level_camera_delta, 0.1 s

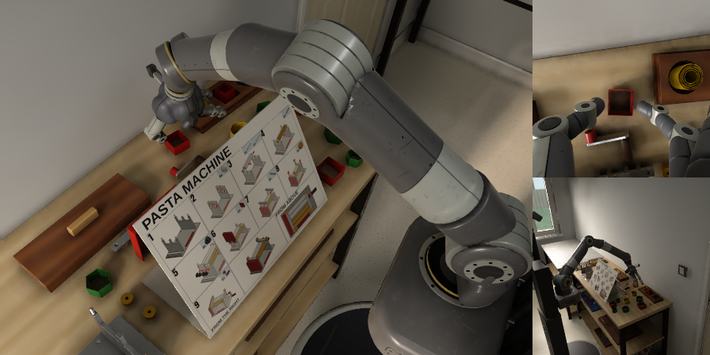R -178 848 793, -17 96 24, 75 -3 66, 48, tips 0 -37 176, 30 125 156, 0 34 178, -30 124 157. Base. Camera 915, 4 79 61, 100 -5 0

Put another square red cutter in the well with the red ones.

R502511500499499500510t500495500i500500500m500505500r500500500 B500500500
